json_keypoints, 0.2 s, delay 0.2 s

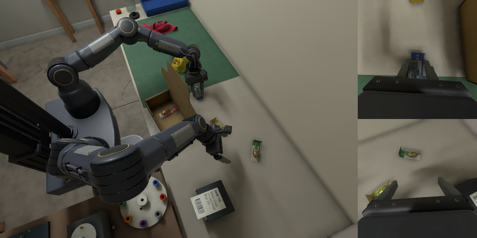R 604 -321 106, 55 -30 -78, -39 -92 8, 109. L 640 38 21, -2 -42 -91, -100 4 0, 38. Base. Camera 362 -491 820, 13 46 -88, 93 -36 -4
{"right": {"points": [537.2, -284.7, 199.3, 628.9, -261.7, 101.1, 578.3, -380.3, 111.2]}, "left": {"points": [642.5, 88.1, 130.3, 611.2, 39.1, 21.3, 669.6, 36.5, 21.4]}, "base": [0.0, 0.0, 0.000]}

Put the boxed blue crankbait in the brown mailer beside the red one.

{"right": {"points": [638.2, -283.6, 192.1, 735.0, -273.8, 96.7, 661.2, -380.0, 98.5]}, "left": {"points": [642.3, 88.2, 130.3, 612.0, 39.2, 21.3, 668.4, 36.7, 21.4]}, "base": [0.0, -0.1, 0.000]}
